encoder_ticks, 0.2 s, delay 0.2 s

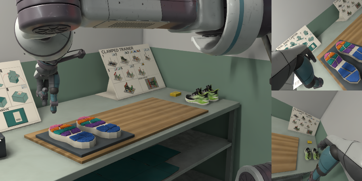R joints 72 48 -49 120 -130 96 -125, 651 -183 333, 0 0 -100, 100 0 0, 119, tips 21 -14 152, 30 130 154, 6 130 155. L joints 89 116 -97 125 61 -41 37, 381 627 184, 0 0 -100, -97 -25 0, 46, tips 20 -12 152, 21 -103 153, 9 -55 93. Torso joints 556. Base. Camera -872 719 539, 92 -30 -24, -31 -95 0
2866,2593,1491,3416,566,3141,621,119,21,-14,152,30,130,154,6,130,155,3061,3364,940,3474,2745,1579,2474,46,20,-12,152,21,-103,153,9,-55,93,556,0,0,2048

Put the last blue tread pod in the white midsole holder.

done
